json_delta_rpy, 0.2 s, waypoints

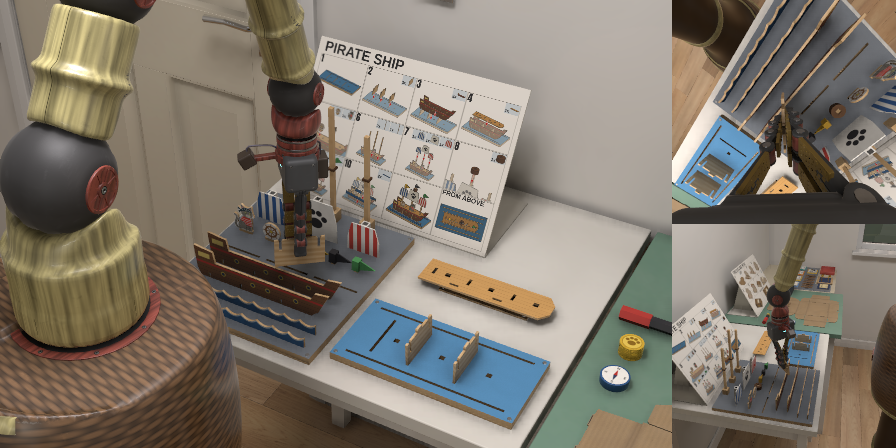R 520 122 92, -7 -4 -100, 59 80 -8, 3. Base. Camera -508 -922 1207, 59 55 -59, 67 -74 -2

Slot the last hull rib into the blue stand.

{"arm": {"position": {"x": -0.4, "y": -97.7, "z": 14.4}, "rotation": {"roll": -0.3, "pitch": 2.9, "yaw": 26.2}, "grip": 0.00}, "base": {"forward": -0.5, "left": 0.3, "turn_left": 0.0}}
